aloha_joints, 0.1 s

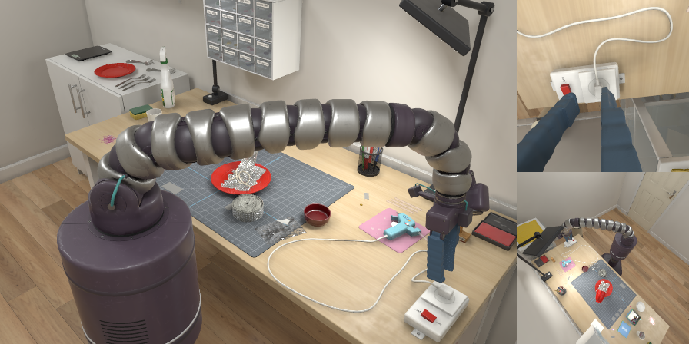R joints 92 27 -3 4 -6 26 46, 16 -748 870, -10 -11 -99, 74 -67 0, 42. Torso joints 208. Camera -802 -296 1665, 84 0 -54, -1 -100 -1
[1.608, 0.472, -0.048, 0.062, -0.098, 0.457, 0.811, 0.36, 0.208]

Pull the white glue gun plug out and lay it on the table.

[1.604, 0.475, -0.046, 0.065, -0.107, 0.448, 0.824, 0.36, 0.208]
